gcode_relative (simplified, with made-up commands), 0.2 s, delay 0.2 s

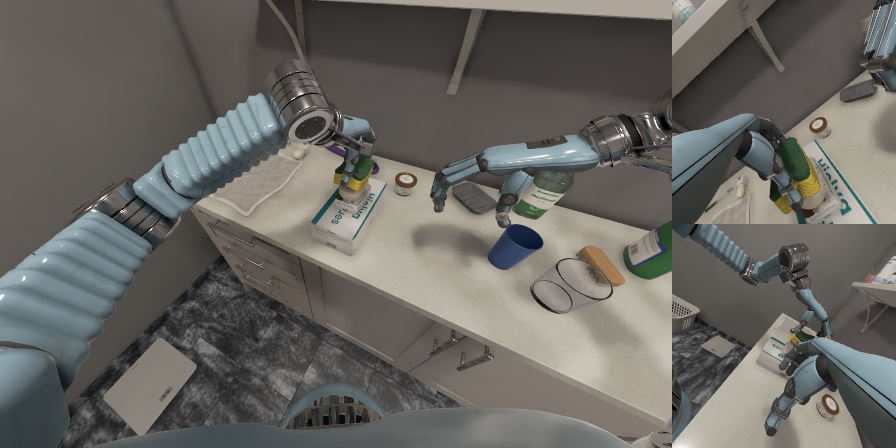R 385 -262 1069, -19 3 -98, 53 85 -8, 88, tips 16 37 127, 25 141 127, 7 141 128, -11 142 123, -28 144 107. L 545 -72 1058, 0 0 -100, -86 51 0, 82, tips 16 -37 127, 25 -136 127, 6 -136 127, -11 -131 122, -27 -133 107. Camera 121 -5 1356, 65 -4 -76, -6 -100 0

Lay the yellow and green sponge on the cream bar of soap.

T1 G91 G1 X0.0 Y0.0 Z0.0 A0.0 B0.0 C0.0 S88.4
T2 G91 G1 X0.1 Y-0.4 Z-2.3 A0.0 B0.0 C0.0 S82.3
T2 M100 (thumb) 0.5 2.4 0.4
T2 M100 (index) 0.0 -2.8 0.4
T2 M100 (middle) 0.0 -2.4 0.5
T2 M100 (ring) 0.0 -2.7 0.4
T2 M100 (little) 0.0 -2.2 0.5
